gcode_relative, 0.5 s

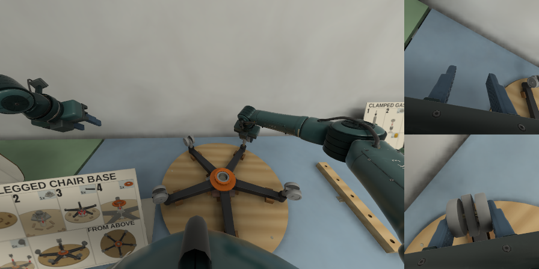R 648 -259 103, 33 -27 -90, -60 -80 1, 47. L 512 379 307, 61 0 -79, 19 -97 15, 48. Base. Camera 114 -3 583, 77 -3 -64, -4 -100 0

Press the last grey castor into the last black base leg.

T1 G91 G1 X0.1 Y-0.5 Z-12.2 A0.0 B0.0 C0.0 S36.6
